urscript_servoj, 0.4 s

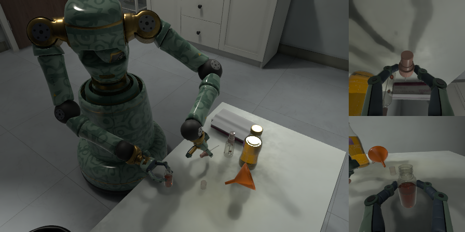R joints 47 -1 -65 62 69 9 47, 490 182 43, 64 76 -13, 77 -64 0, 24, tips 0 -18 96, 0 18 96. L joints 56 56 -60 93 47 -99 62, 395 340 24, -21 41 -89, -89 -46 0, 19, tips 0 14 96, 0 -16 97. Torso joints 39. Camera 1008 124 730, -76 12 -64, 16 99 0
servoj([0.8221, -0.0115, -1.1388, 1.0838, 1.2030, 0.1582, 0.8197]) # right
rq_move(181) # right
set_thumb([0.000, -0.018, 0.096]) # right
set_index([0.000, 0.018, 0.096]) # right
servoj([0.9834, 0.9756, -1.0523, 1.6244, 0.8255, -1.7241, 1.0743]) # left
rq_move(197) # left
set_thumb([0.000, 0.014, 0.096]) # left
set_index([0.000, -0.016, 0.097]) # left
set_torso([0.039])

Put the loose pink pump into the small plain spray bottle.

servoj([0.8301, -0.0095, -1.1562, 1.0742, 1.2011, 0.1708, 0.8371]) # right
rq_move(226) # right
set_thumb([0.000, -0.007, 0.093]) # right
set_index([0.000, 0.002, 0.091]) # right
servoj([0.9561, 1.0951, -0.8500, 1.8768, 1.0131, -1.6255, 1.2302]) # left
rq_move(243) # left
set_thumb([0.000, 0.004, 0.093]) # left
set_index([0.000, 0.001, 0.091]) # left
